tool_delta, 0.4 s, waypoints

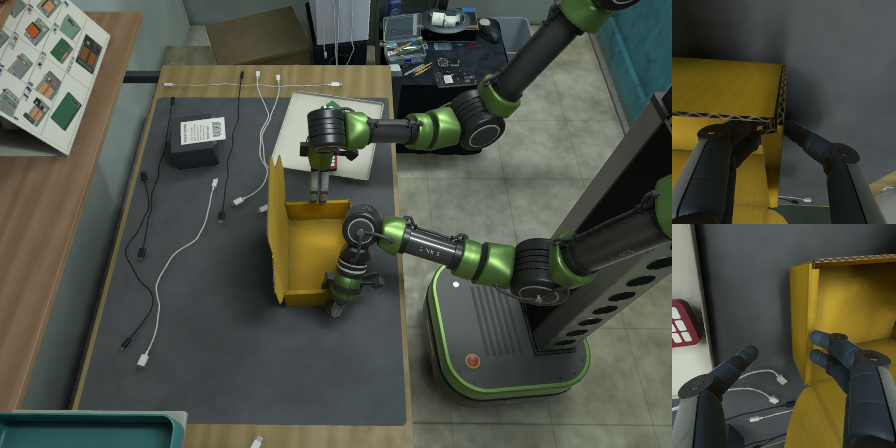R -56 1008 694, -11 97 -22, 7 -21 -98, 56, tips 0 -37 146, 12 36 147, -12 36 147. L -25 1062 424, -30 95 -1, 1 -1 -100, 6, tips 0 6 142, 12 -18 146, -12 -17 147. Base. Camera 1890, -1 86 51, 100 1 0

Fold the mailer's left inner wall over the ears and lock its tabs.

R502500500500500500501t500500500i500500500m500500500 L486500457514512497527t500521502i500485500m500486499 B500500500
